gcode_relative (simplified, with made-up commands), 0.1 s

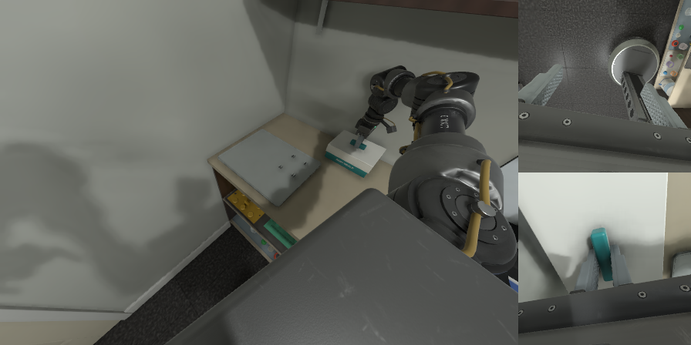R 367 -779 98, 0 0 -100, -20 98 0, 17. L 305 391 368, 0 0 -100, 0 -100 0, 110. Base. Head -34 50. Camera 114 -43 632, 53 -36 -77, -56 -83 0

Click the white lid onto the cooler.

T1 G91 G1 X0.0 Y0.1 Z-4.9 A0.0 B0.0 C0.0 S8.6
